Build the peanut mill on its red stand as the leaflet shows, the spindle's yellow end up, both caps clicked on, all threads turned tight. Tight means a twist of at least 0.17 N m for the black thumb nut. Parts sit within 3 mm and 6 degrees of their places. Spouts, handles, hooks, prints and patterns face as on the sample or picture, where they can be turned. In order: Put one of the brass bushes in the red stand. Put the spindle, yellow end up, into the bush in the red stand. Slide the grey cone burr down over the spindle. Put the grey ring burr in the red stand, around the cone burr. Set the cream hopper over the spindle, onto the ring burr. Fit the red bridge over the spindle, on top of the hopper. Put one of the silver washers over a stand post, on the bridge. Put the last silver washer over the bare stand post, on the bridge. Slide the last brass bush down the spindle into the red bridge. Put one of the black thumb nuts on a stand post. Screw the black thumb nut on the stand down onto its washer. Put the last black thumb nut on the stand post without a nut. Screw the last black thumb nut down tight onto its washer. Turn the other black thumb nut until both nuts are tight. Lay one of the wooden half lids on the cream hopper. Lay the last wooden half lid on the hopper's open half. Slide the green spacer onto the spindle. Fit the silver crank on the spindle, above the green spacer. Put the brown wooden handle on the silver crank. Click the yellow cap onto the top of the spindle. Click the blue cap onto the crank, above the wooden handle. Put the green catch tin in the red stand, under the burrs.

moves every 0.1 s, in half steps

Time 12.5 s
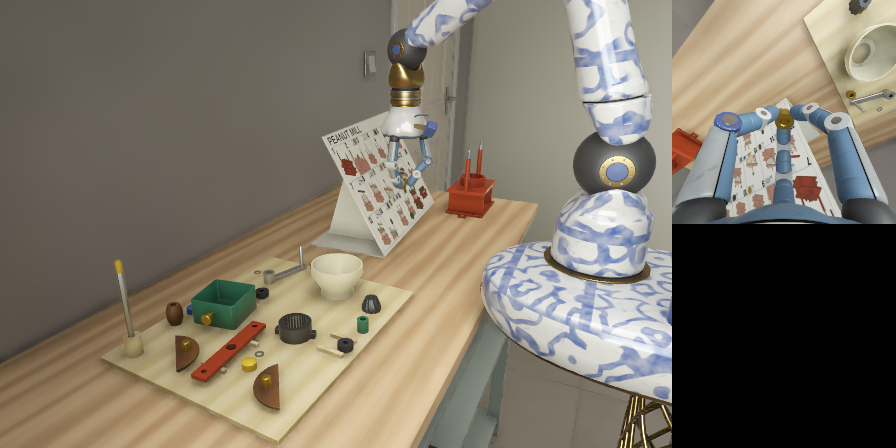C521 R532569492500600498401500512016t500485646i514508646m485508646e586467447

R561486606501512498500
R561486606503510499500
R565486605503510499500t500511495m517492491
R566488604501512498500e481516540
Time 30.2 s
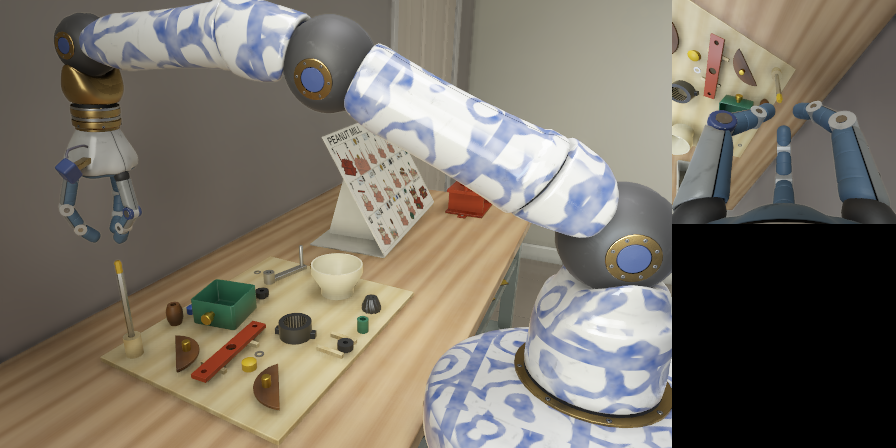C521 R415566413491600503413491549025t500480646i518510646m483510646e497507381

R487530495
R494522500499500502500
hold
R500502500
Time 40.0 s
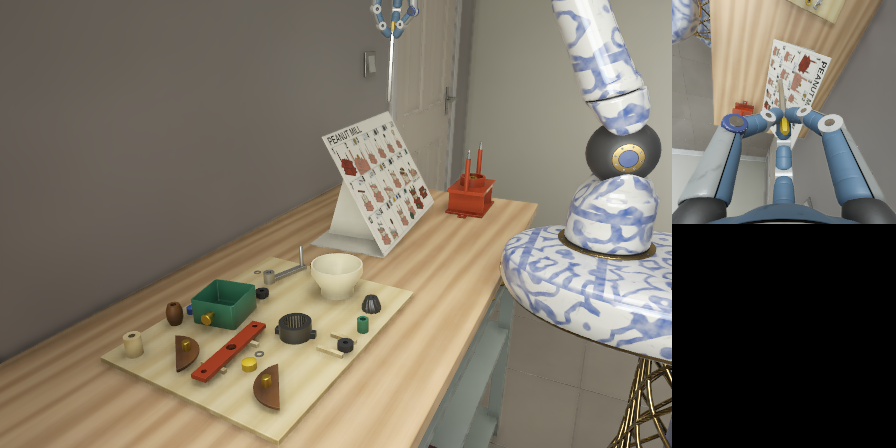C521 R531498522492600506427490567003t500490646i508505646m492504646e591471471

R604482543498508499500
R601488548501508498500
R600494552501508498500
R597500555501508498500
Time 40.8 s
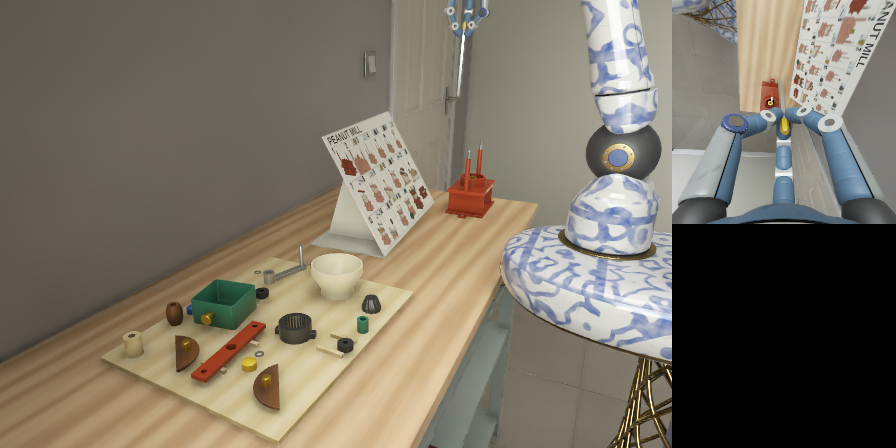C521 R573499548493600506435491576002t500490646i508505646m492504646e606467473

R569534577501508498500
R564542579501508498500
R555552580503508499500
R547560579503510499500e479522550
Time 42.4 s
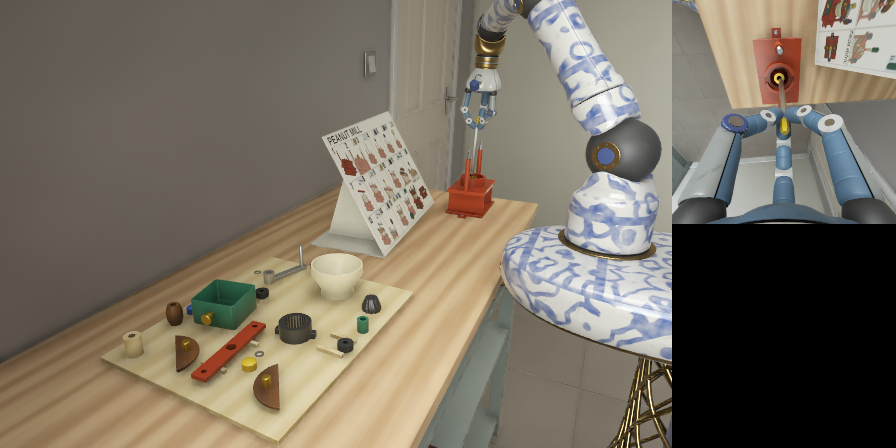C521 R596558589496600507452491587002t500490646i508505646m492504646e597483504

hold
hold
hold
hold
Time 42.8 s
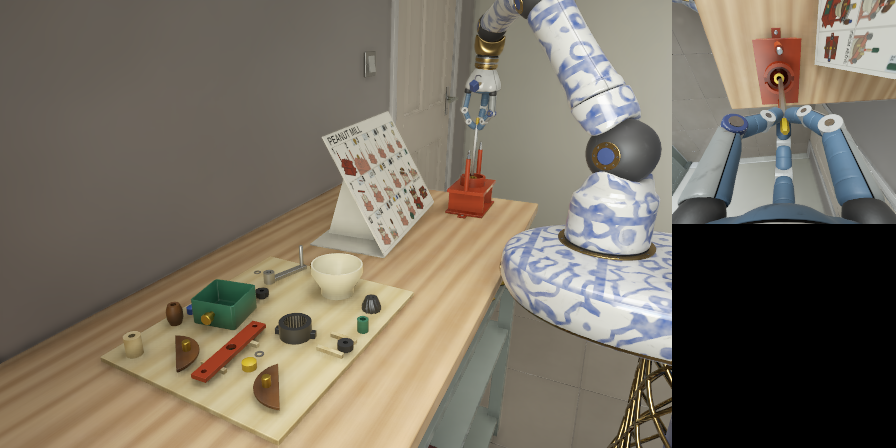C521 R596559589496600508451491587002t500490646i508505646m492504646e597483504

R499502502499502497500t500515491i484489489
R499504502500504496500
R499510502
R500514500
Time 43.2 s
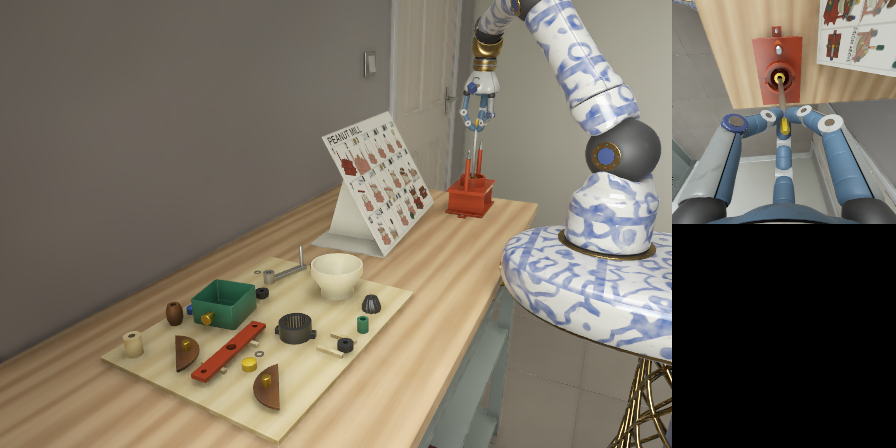C521 R596560590498600507453492588002t500491645i508505646m492504646e596484504

R500516500
R500512500
R500506500
hold
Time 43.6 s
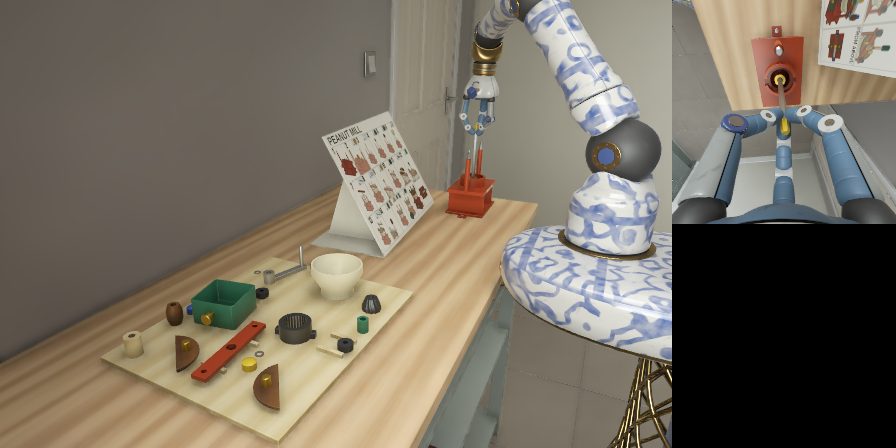C521 R596563590498600507453492588002t500491645i508505646m492504646e595484505

hold
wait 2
R500508500
R498514499
R498514499
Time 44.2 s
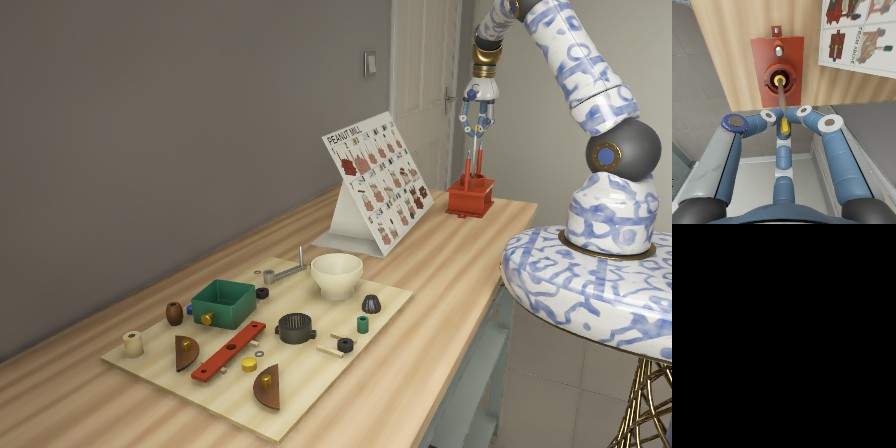C521 R596564590498600507453492588002t500491645i508505646m492504646e595485505

R501512498
hold
R500502500
hold
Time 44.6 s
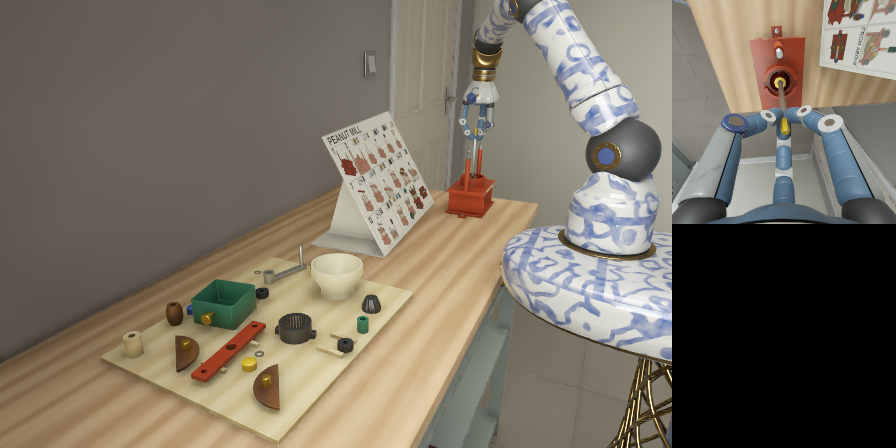C521 R596566590498600507453492588002t500491645i508505646m492504646e595485505

hold
Rt500511494i488491492m514492491
Rt500504498i496497498m505497497
Rt500499500i501500500m499500500
Rt500499500i501501500m499501500
Rt500499500i501501500m499501500
Rt500498499i502501499m499501499
Rt500494500i505502500m494504500
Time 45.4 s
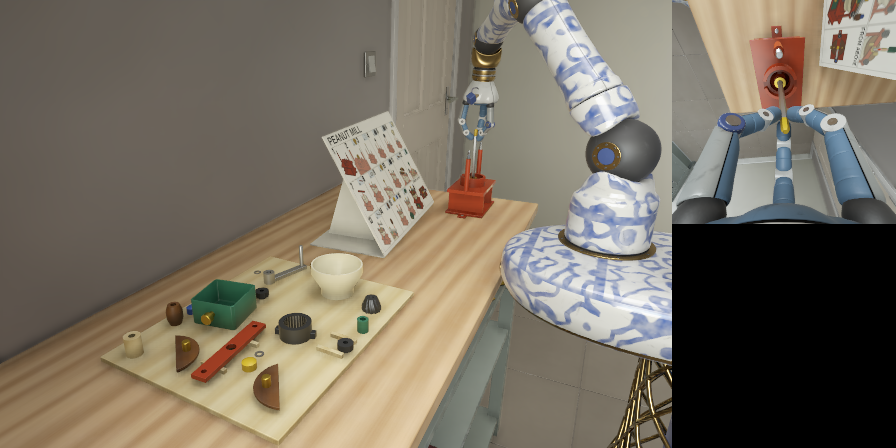C521 R595566590498600507453492588009t500487646i511507646m490506646e595485505

Rt500493500i506503500m494504500
Rt500495501
Rm497502500
R500498500
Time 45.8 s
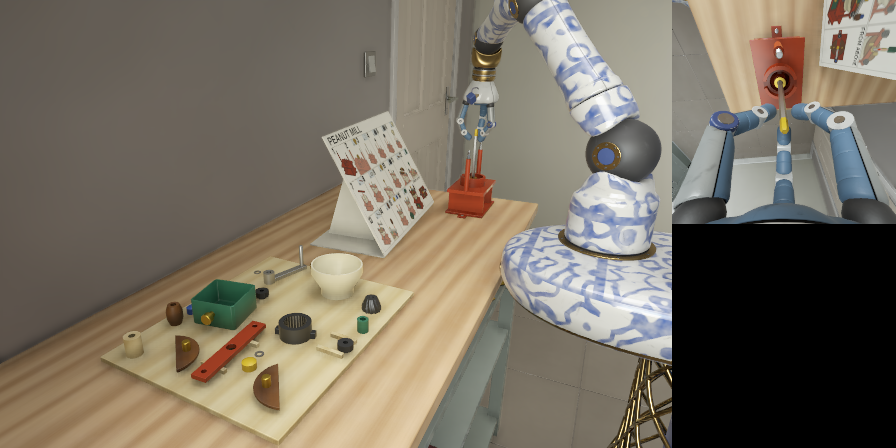C521 R595566590498600507453492588021t500481646i516509646m484509646e595485505

R500490500
R500478500e497498497
R501462498e500496496
R498452495t500497500i503502500m497501500e503492493
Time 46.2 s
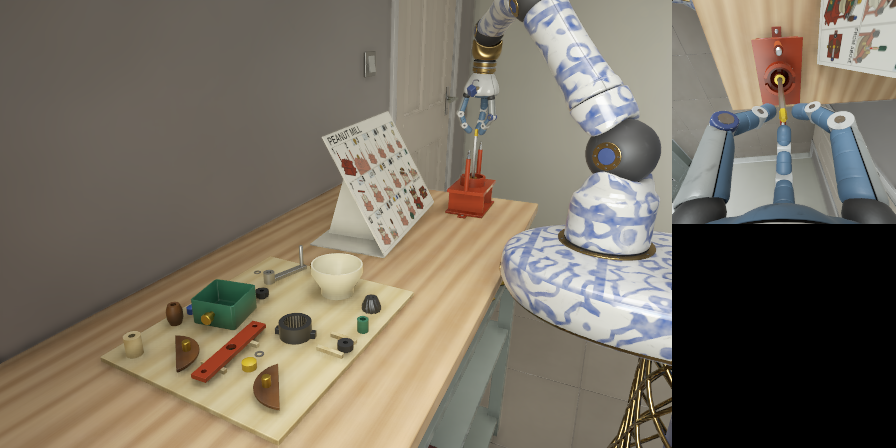C521 R595560590498600508453492588022t500481646i517509646m483510646e595484504

R489456483498498499500t500491500i508505500m492504500
R476470468t500489500i510506500m490505500
R458484446500496500500
R444494426498496499500
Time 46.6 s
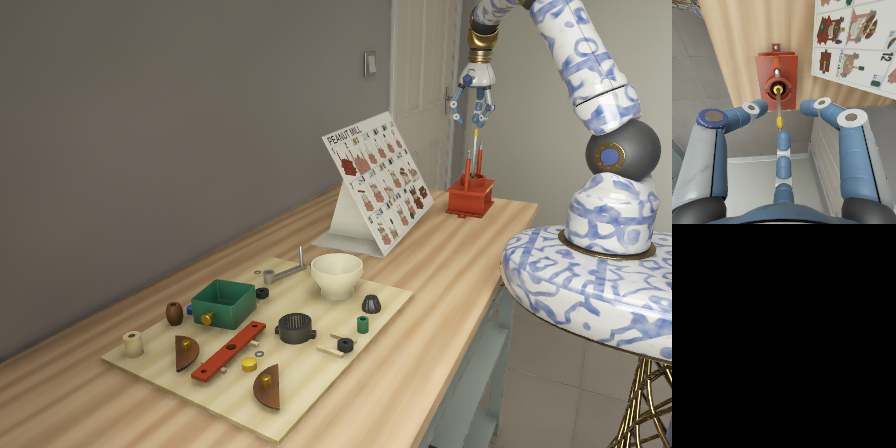C521 R590554583498600507451493587042t500471647i525515646m475514646e595479497

R438504415498496499500
R437512412498496499500
R435514410496496499500
R435516410496496499500
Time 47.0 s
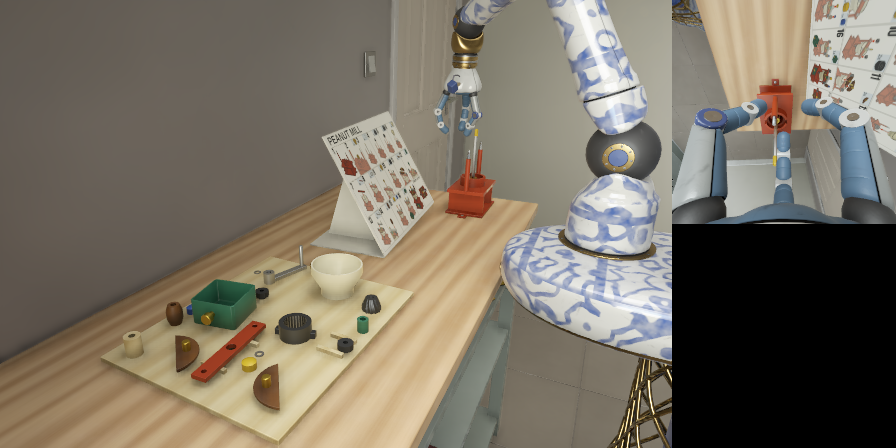C521 R574557561498600506448494585046t500470647i527516646m473515646e595472482

R438518413497496501500
R440520414497496501500
R440522409496496499500
R441522412496496499500
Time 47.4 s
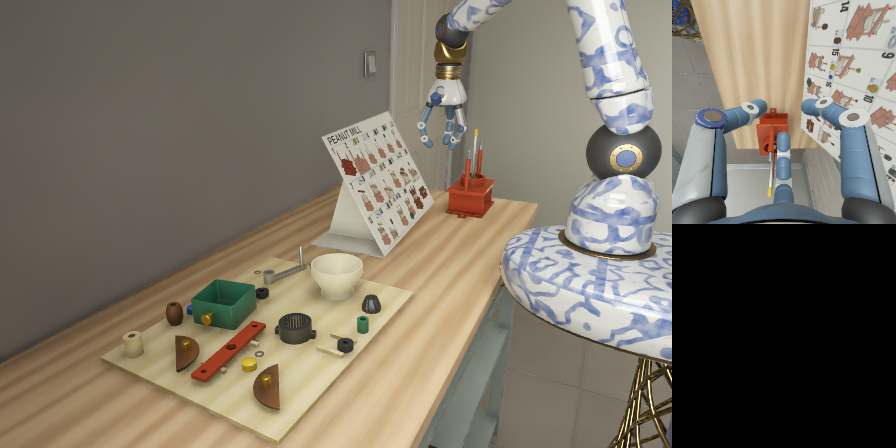C521 R561561541499600505446495584046t500470647i527516646m473515646e598469472

R441522412
R444522411498496499500
R446524410
R446526410497496501500
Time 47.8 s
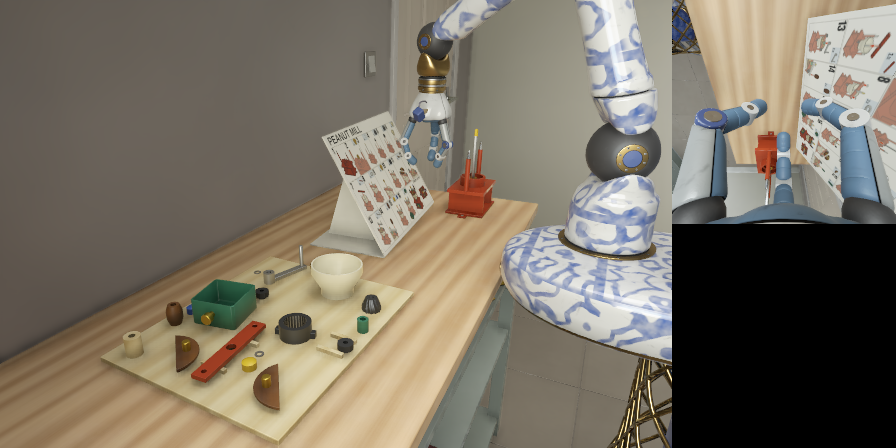C521 R548567521499600504444496583046t500470647i527516646m473515646e600467467

R447526408496496500500
R449526408498496499500e486502475
R451526407498496499500e482502474
R451526407497496501500
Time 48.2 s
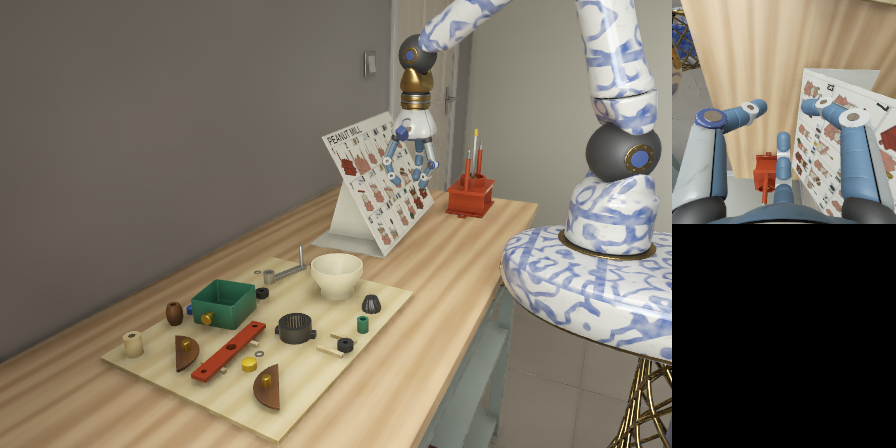C521 R538572503500600504442497581046t500470647i527516646m473515646e597468461

R454530406497496501500
R455532404
R456530405498496499500
R458532406
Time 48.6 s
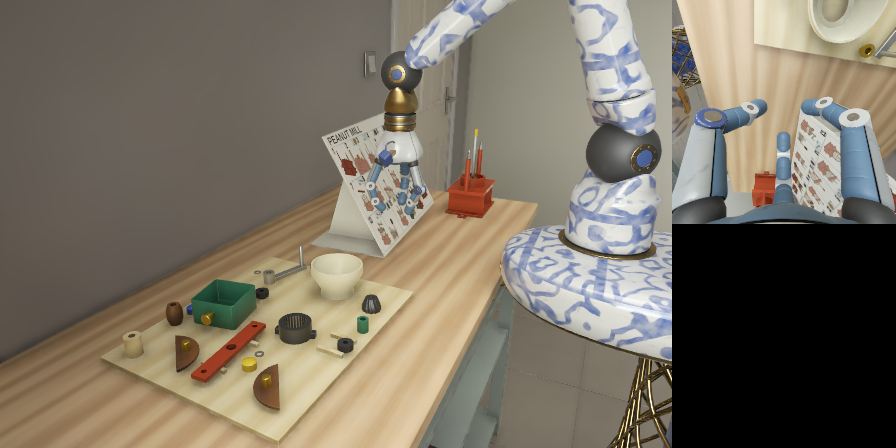C521 R527580479500600503439498579046t500470647i527516646m473515646e591470456

R460536408496496500500
R462538407496496500500
R461540409497496501500
R463544409497496501500
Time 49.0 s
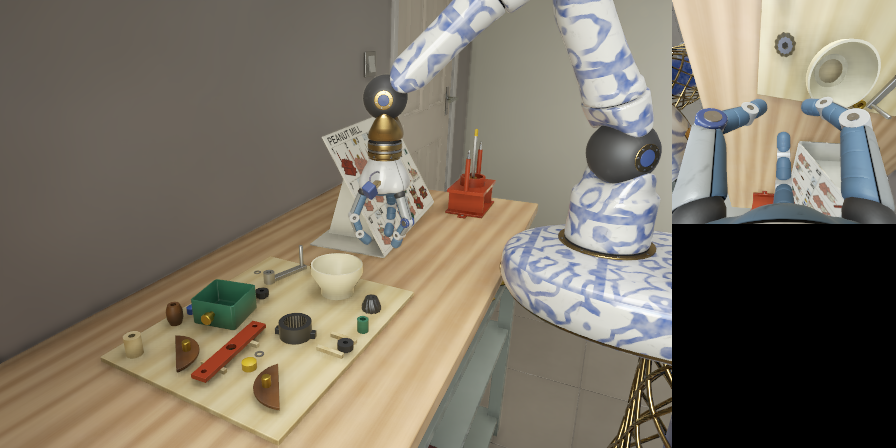C521 R519588461501600501437500578046t500470647i527516646m473515646e582474450

R466548419497496501500
R473552428497496501500
R481550453
R490548475
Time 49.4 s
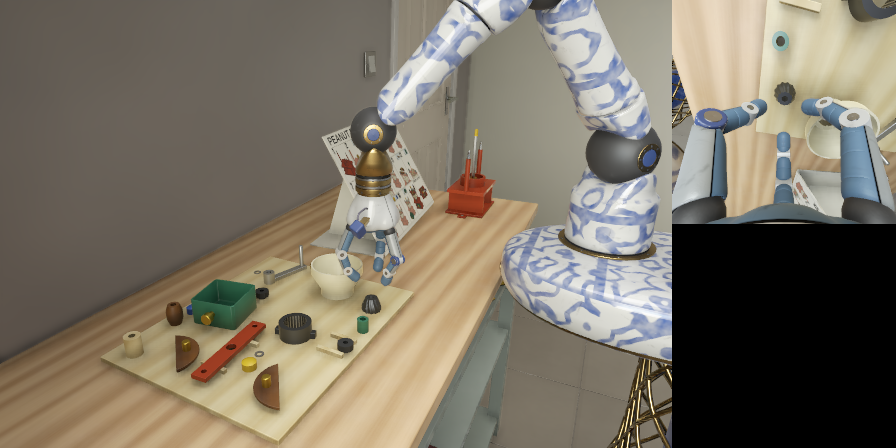C521 R513600445501600500436500576046t500470647i527516646m473515646e573480443

R495536490
R499522497500498500500
R502510501
hold
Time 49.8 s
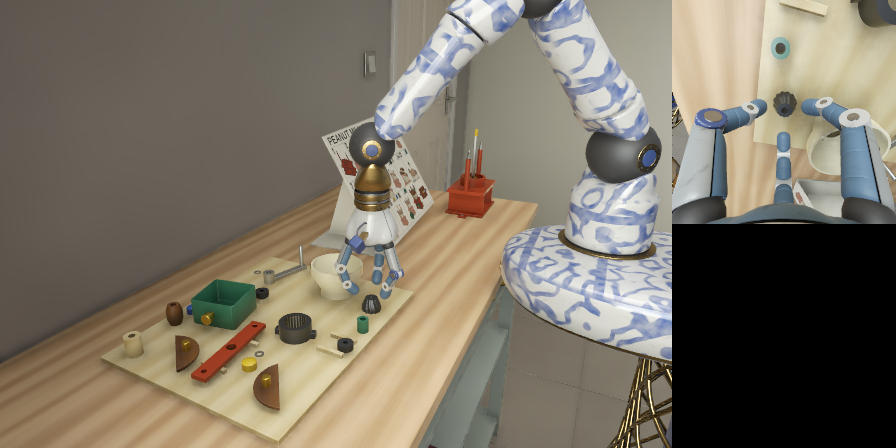C521 R513605444501600500435500576046t500470647i527516646m473515646e570483442

R500500500
hold
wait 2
R501512503499500502500
R501524503
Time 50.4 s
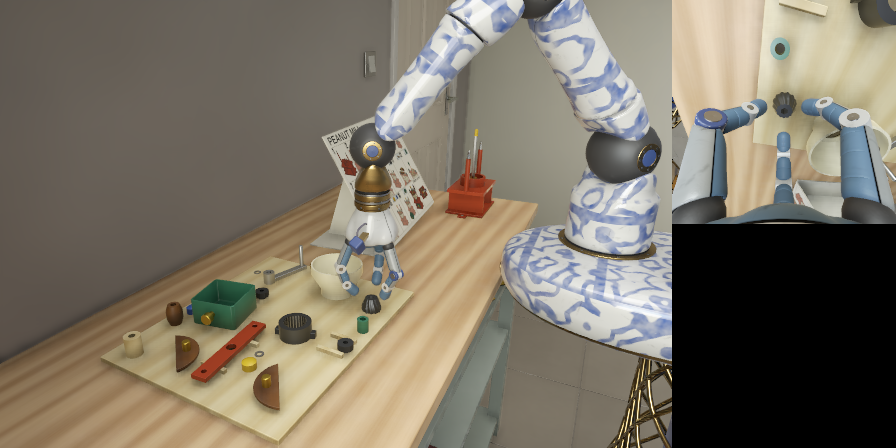C521 R513606444500600500435500576046t500470647i527516646m473515646e569484442

R499532502
R497534501e482518491
R500528500
R500516500
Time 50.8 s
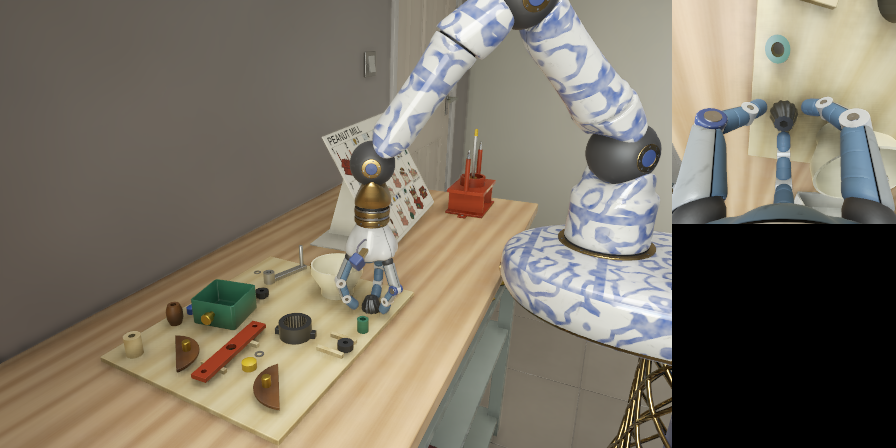C521 R513613444500600500435500576046t500470647i527516646m473515646e565487441

R502508501
hold
Rt500502500i499499500m502500500
Rt500505500i497498500m504498500
hold
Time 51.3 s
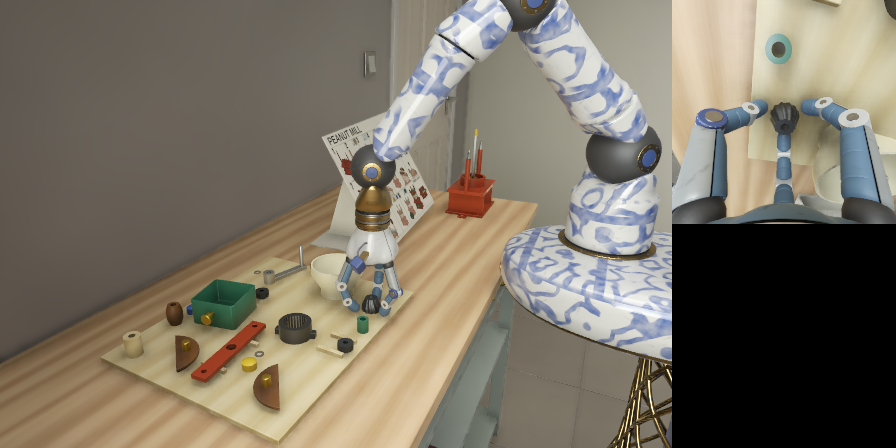C521 R513614444500600500435500576043t500471646i526515646m474515646e565488441

Rt500505500i497498500
Rt500505500i497498500m503498500
Rt500505500i497498500m503498500
Rt500505500i497498500m503498500
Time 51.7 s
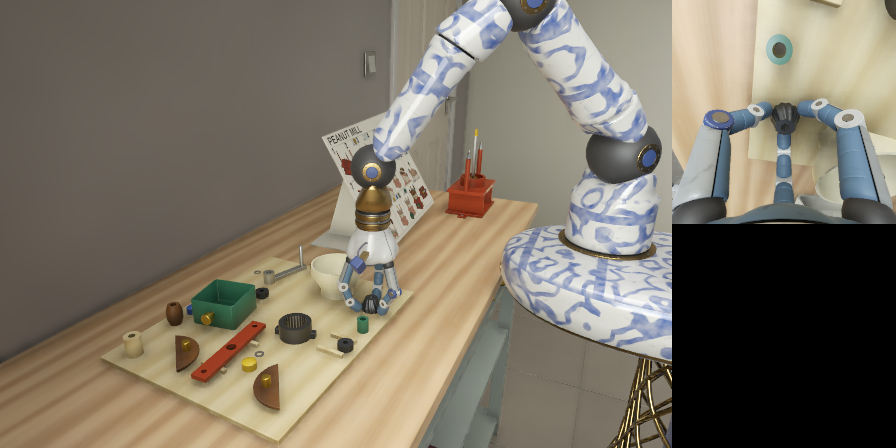C521 R513614444500600500435500576034t500477647i523513646m478513646e565488441

Rt500502500i497498500m501500500
Rt500503499i497499499m503498499
Rt500507497i492496497m508495497
Rt500511495i488493494m513492494
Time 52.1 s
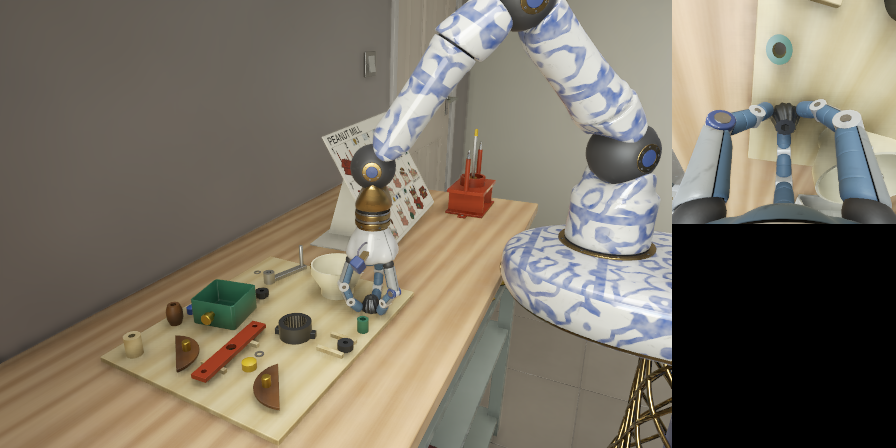C521 R513614444500600499435500576031t500478647i521512646m479512646e565488441

Ri488492494m514493494
hold
R500492500i488493495
R498480499
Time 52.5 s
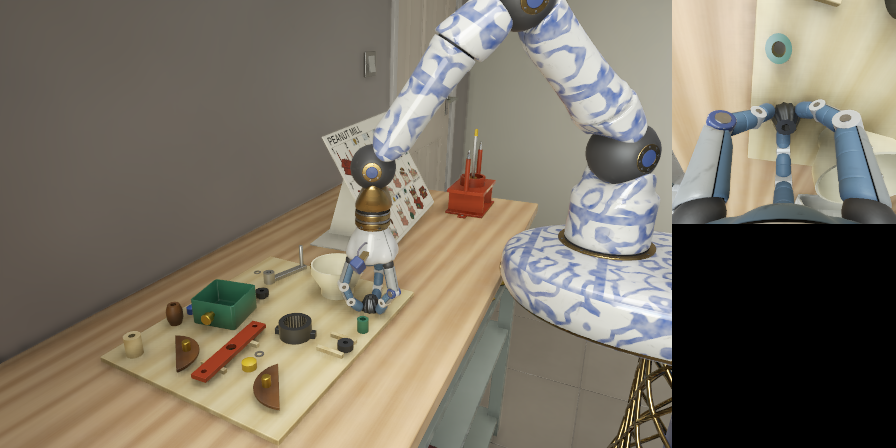C521 R513613445500600500435500576029t500480646i520512646m480511646e565487441

R500462500
R502452501
R500456500
R500468500
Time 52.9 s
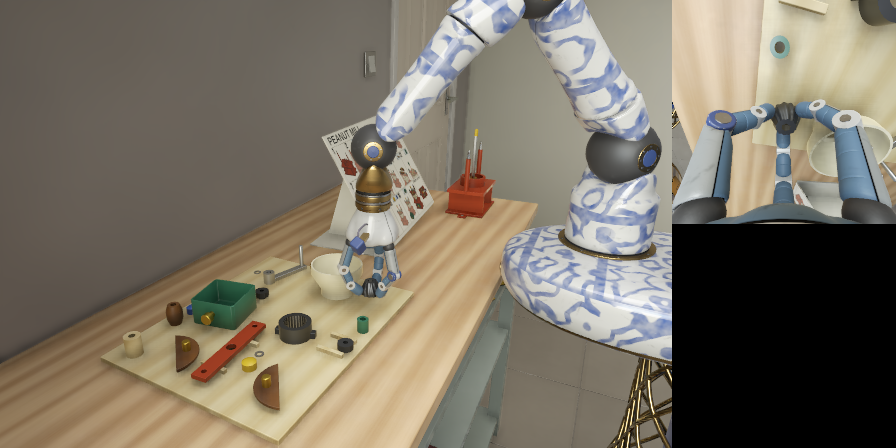C521 R513604445500600500435500576028t500480646i521512646m480511646e570483441

R500484500
hold
Ri488493494m513496494
hold
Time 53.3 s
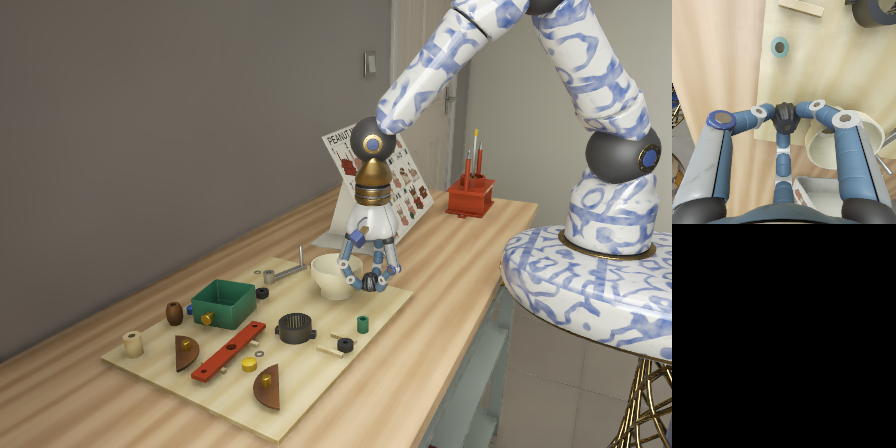C521 R513603444500600500435500576028t500480646i521512646m480511646e571482442

R501498503
R502490505
R503478510
R511466523500498500500
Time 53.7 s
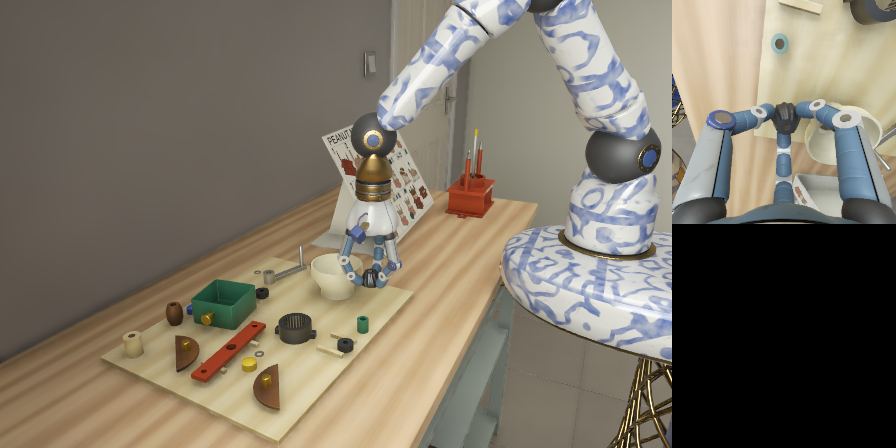C521 R513600446500600500435500576028t500480646i521512646m480511645e573481442

R518456543500494500500
R529448564500494500500
R536446580500494500500
R538450587501492498500
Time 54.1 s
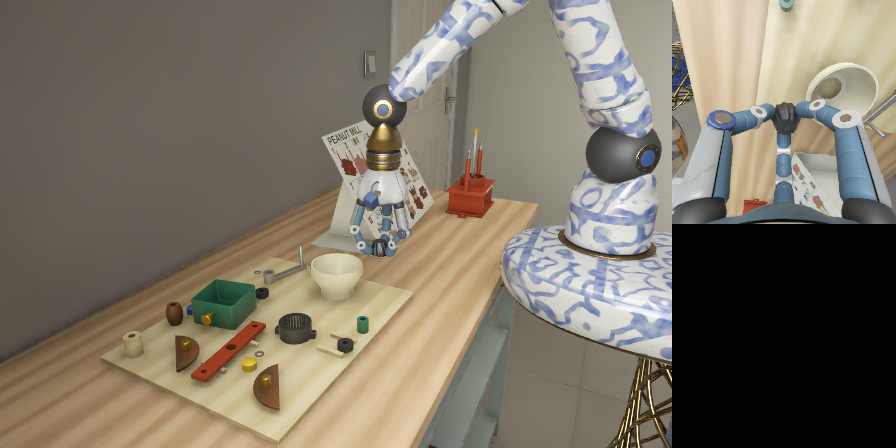C521 R519590459499600500432500573028t500480646i521512646m480511645e582474449

R539454591501492498500
R540458592501492498500
R540458592501492498500
R543462591501492498500
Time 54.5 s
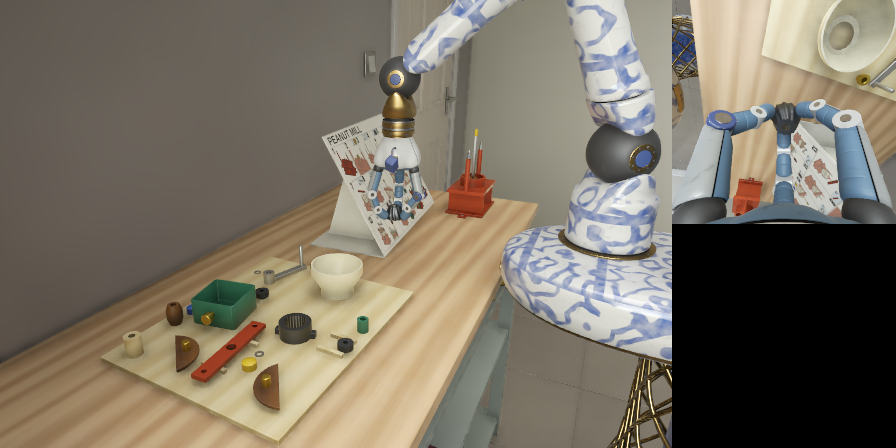C521 R528580479500600499427500568028t500480646i521512646m480511645e591470457

R543464591501494498500
R546464594501494498500
R546464594501492498500
R547466592503492499500t500508497i487493494m513496495
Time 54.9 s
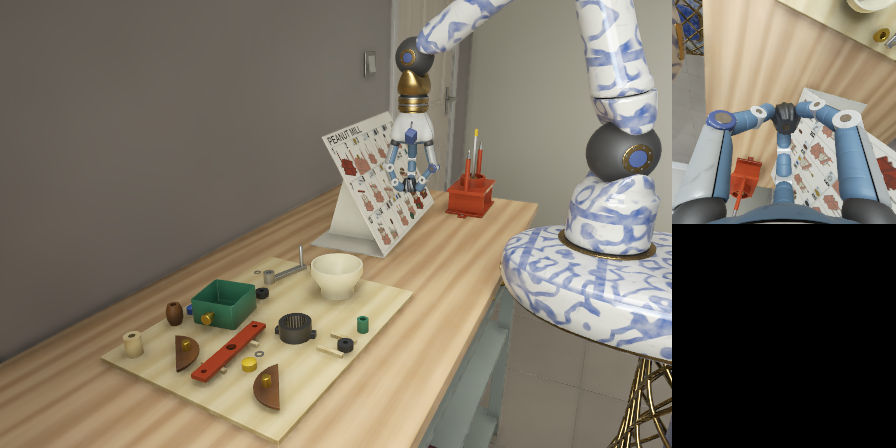C521 R538572499500600499423501564028t500480646i521512646m480511645e598468462

R549468593502492501500
R549468591500494500500
R549470591501494498500
R551470592503492499500
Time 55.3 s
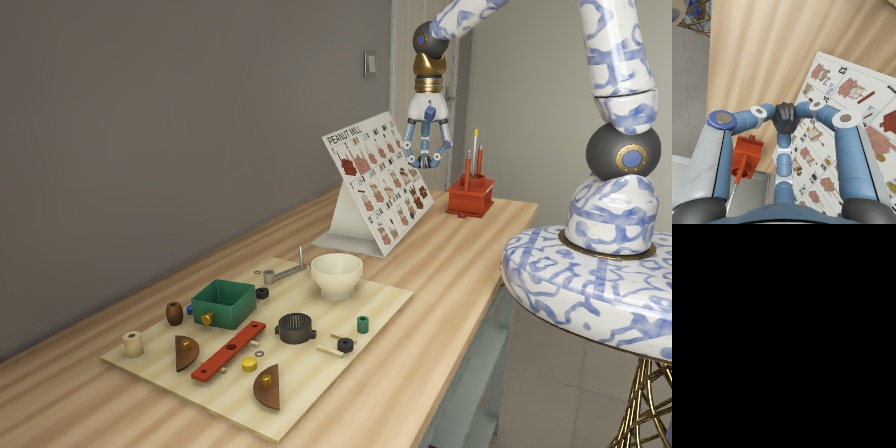C521 R549565520500600499420501560028t500480646i521512646m480511646e600467467

R554470590503492499500
R553472588501494498500
R553474588501494498500
R556474591501492498500
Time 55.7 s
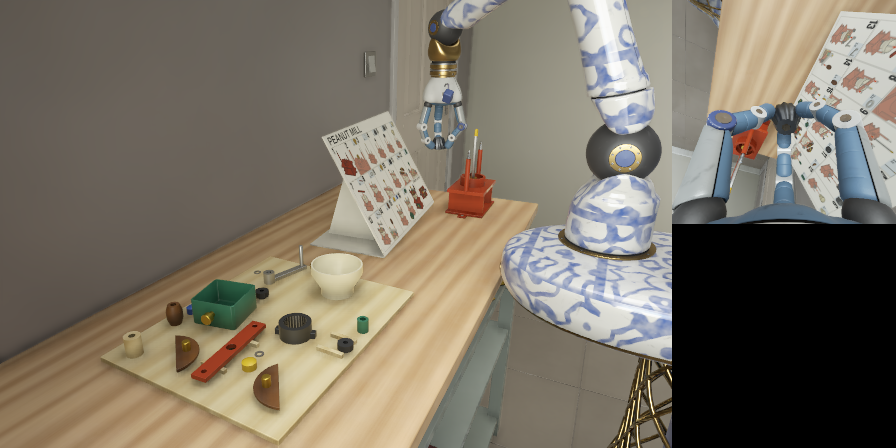C521 R559560537501600499417501556028t500480646i521512646m480511646e599469473

R558472590500492500500
R557474587502494501500e481516540
R559476588503494499500
R558478590503492499500
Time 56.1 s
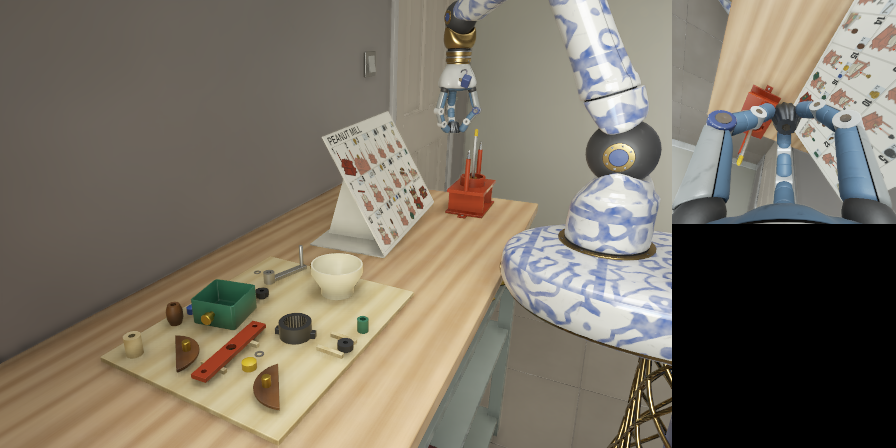C521 R574553559501600500414501551028t500480646i521512646m480511646e595472483

R559480588503492499500
R561482589501492498500t500507497i486493494m514497495
R558486586500492500500
R554496578502494501500
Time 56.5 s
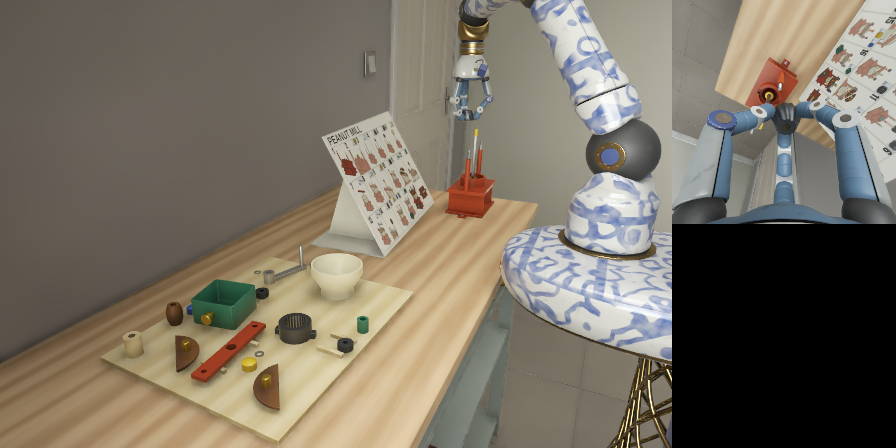C521 R587550579501600499411501545029t500480646i521512646m481512646e595480498

R546506566503494499500
R530518545
R516528525502498501500
R507526509502498501500m512494494
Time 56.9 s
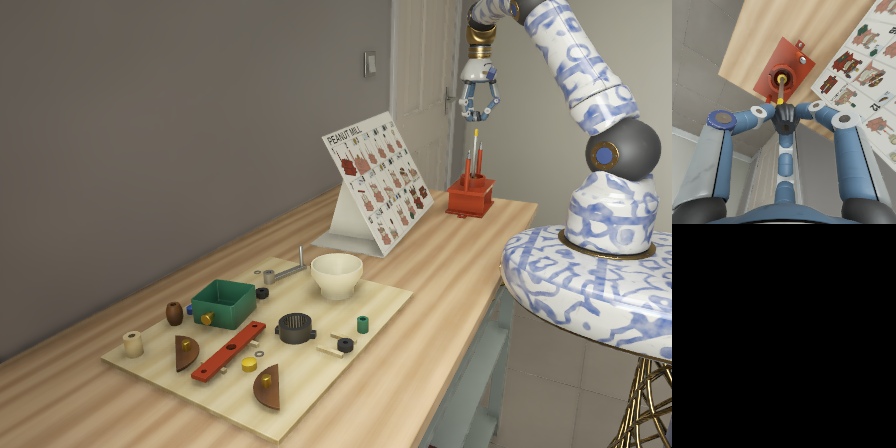C521 R594554589501600500409501542027t500480646i519512645m482514646e597486508

R502520501
R500510500
R500504500
Rt500508497i489494494m510493495
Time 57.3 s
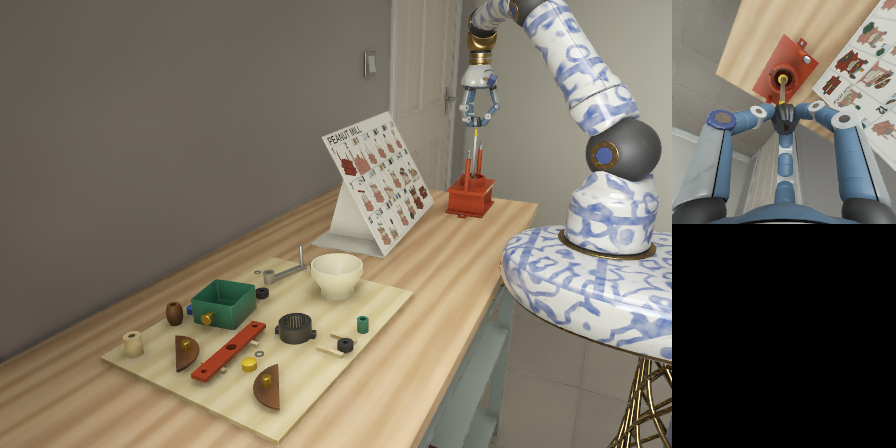C521 R595556590501600500409501542027t500479646i519512645m482513645e596486508

hold
hold
R505500493501500498500
R509504488501498496500
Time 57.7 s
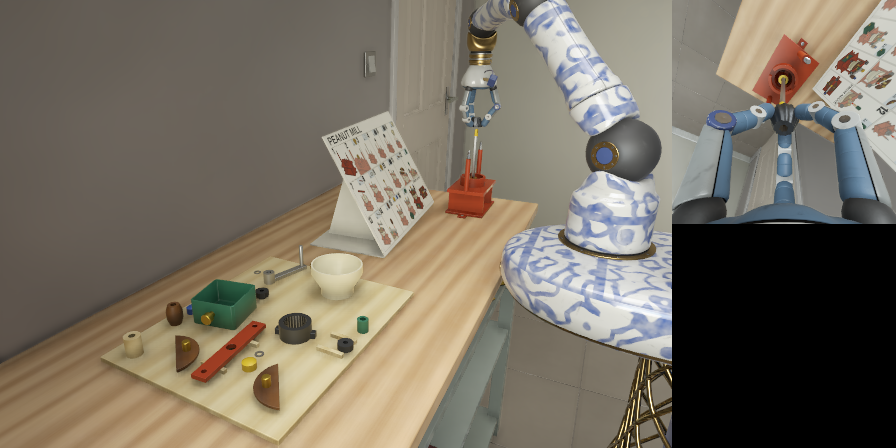C521 R595557589502600500409501542027t500479646i518512645m481512645e596486507

R507504494i491493496
R502504501
R500506504
R500506504
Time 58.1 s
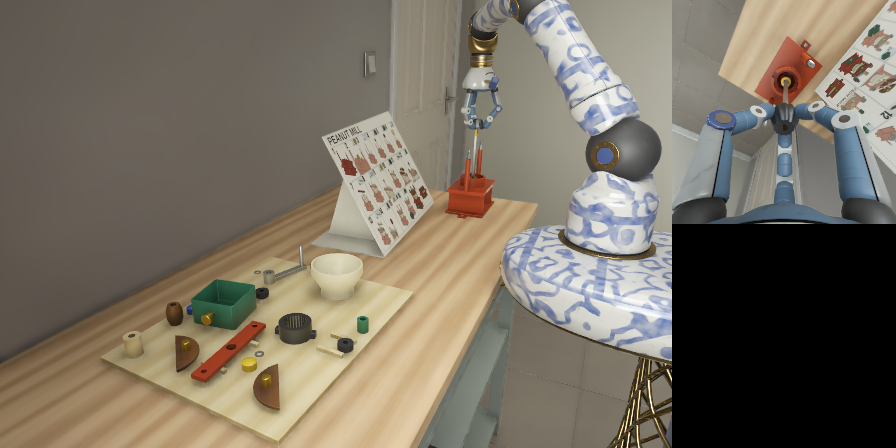C521 R596558589503600501409502541027t500479646i519512645m482512645e596485507

R499508502m510493495
R500510500
R501510498
R501506498
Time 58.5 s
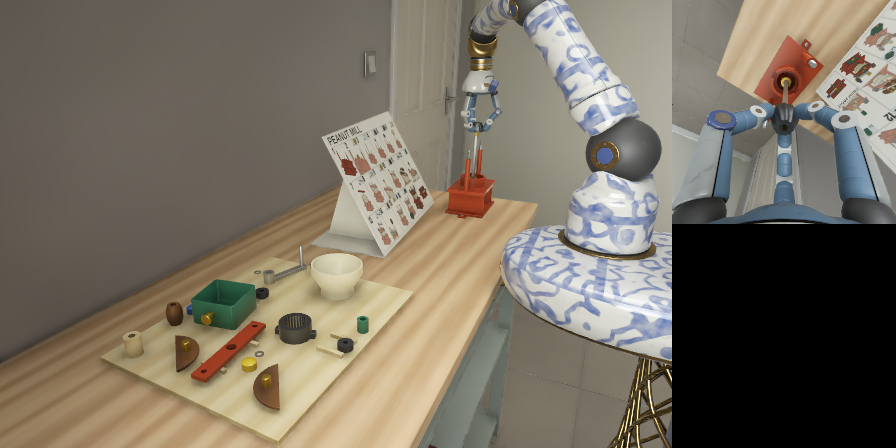C521 R596560589503600501409502541027t500479646i518511645m481512645e596486507

R498502499
hold
R500500500t500509496i491493495m510492495
hold
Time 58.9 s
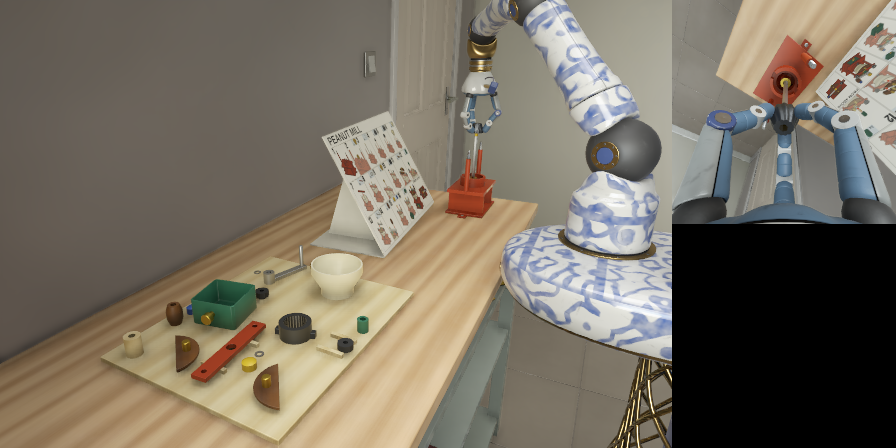C521 R596561589503600501409502541027t500479646i518511645m481512645e596486507

hold
R501502498501502503500i493493496m509493495
R501504498502502505500t500508497i494493497m509493496
R503508499506502513500i494494497m508493496
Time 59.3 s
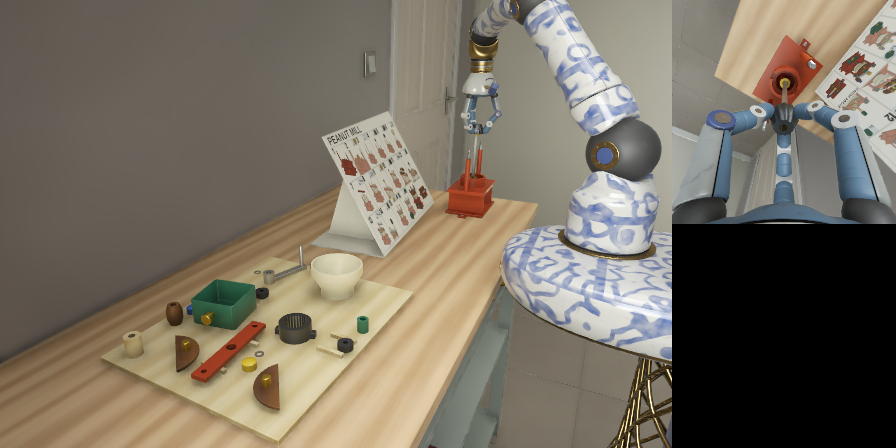C521 R596561589501600502409500542027t500479646i519510645m481511645e596485507

R504514500510504519500
R507518498511504521500
R505522498511504523500
R504522500512504526500t500505498i497498499m504496498
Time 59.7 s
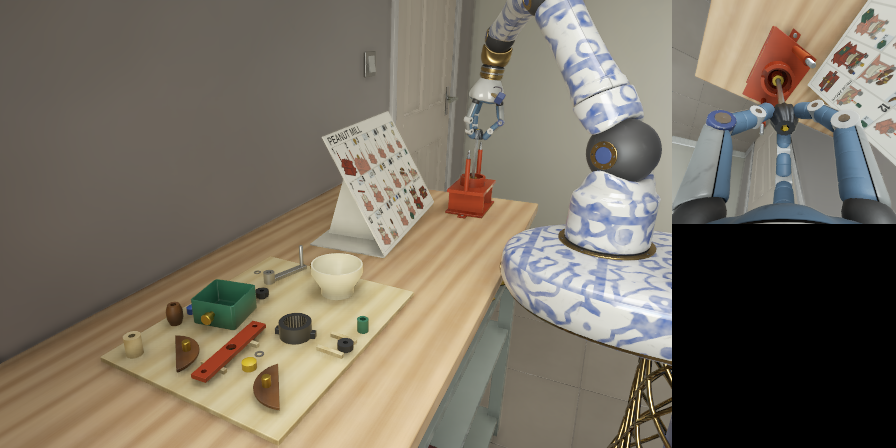C521 R596566589486599510412483543027t500479646i519510645m481510645e601481504

R506522500512506526500
R505522498512506526500t500504499
R505520498511504523500
R504520500508502518500
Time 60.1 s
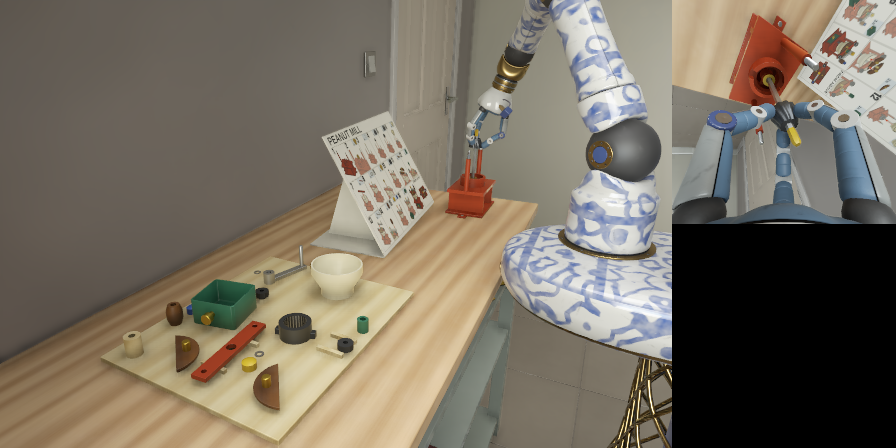C521 R597570589470594518418465545026t500480646i519510645m481510646e608479503

R502524501505502515500t500505498i494498498m506498498
R500540500t500505498i494498498m506498498
R500554500t500497502i503503503m497504503
R498556499499500497500t500499503i502501504m498502504e487520523
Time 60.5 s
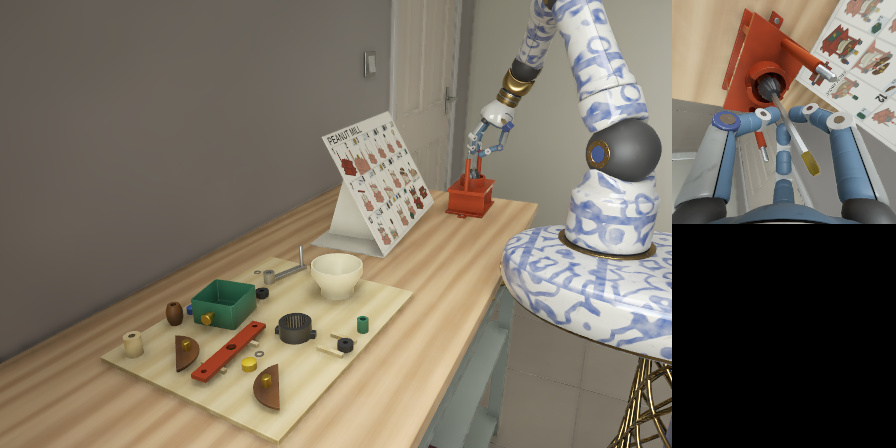C521 R597579589462590521421457544014t500485644i513508644m487507643e610481506

R498552499i501501503m499501503
R498532499t500504501i497498501m503498501
R503510499t500505500i495497500m504497500
Rt500505500i495497500m504497500
